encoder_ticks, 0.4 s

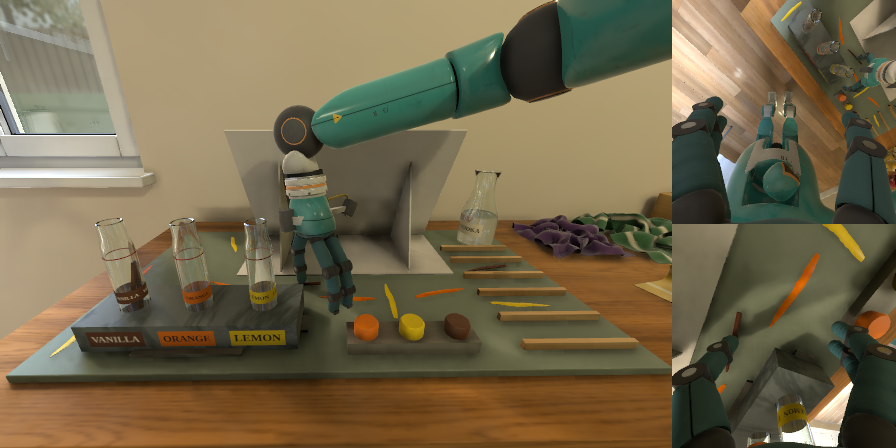R joints 68 66 -71 90 -90 80 49, 448 -310 44, -16 2 -99, -97 19 16, 103, tips 0 -61 146, 12 60 147, -12 59 146. L joints 122 32 -67 71 -69 107 -19, 439 -22 429, 1 0 -100, 0 -100 0, 126, tips 0 75 145, 12 -74 147, -12 -74 147. Torso joints 479. Base. Head -46 21. Camera 173 -67 292, 65 -67 -36, -72 -70 0
2825,2795,1237,3076,1027,2963,2606,103,0,-61,146,12,60,147,-12,59,146,3434,2413,1287,2861,1263,3270,1834,126,0,75,145,12,-74,147,-12,-74,147,479,0,0,2048,1527,2288

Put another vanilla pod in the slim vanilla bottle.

2822,2792,1236,3072,1025,2960,2604,103,0,-61,146,12,59,146,-12,59,146,3434,2413,1287,2861,1263,3270,1834,126,0,75,145,12,-74,147,-12,-74,147,479,0,0,2048,1529,2287
